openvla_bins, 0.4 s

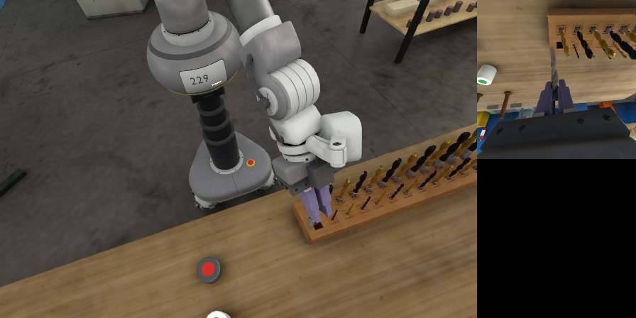R 143 91 451, 34 84 43, 88 -44 17, 13. Camera 603, -12 -56 -82

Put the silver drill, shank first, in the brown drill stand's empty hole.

138 128 135 128 128 128 0
